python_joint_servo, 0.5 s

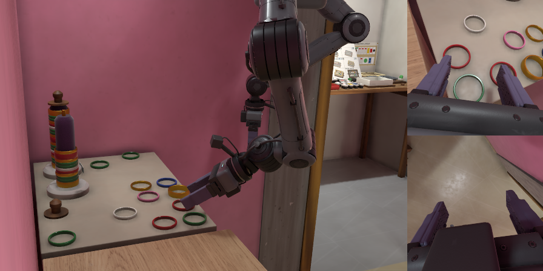R joints -55 9 -12 118 10 -63 6, 79 -215 39, 0 0 -100, 0 -100 0, 94. L joints -4 54 -99 97 75 -20 -129, 200 317 65, 82 0 -58, 0 -100 0, 72. Torso joints 616. Base. Camera 28 1309 519, 14 -95 -29, -99 -15 3
right.servo_j([-0.955, 0.163, -0.216, 2.061, 0.180, -1.093, 0.097])
right.gripper.move(0.094)
left.servo_j([-0.065, 0.949, -1.730, 1.695, 1.312, -0.347, -2.248])
left.gripper.move(0.072)
torso.move(0.616)
base.move(0.000, 0.000, 0.000)

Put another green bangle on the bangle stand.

right.servo_j([-0.954, 0.164, -0.217, 2.061, 0.182, -1.092, 0.096])
left.servo_j([-0.144, 0.944, -1.667, 1.676, 1.310, -0.301, -2.252])
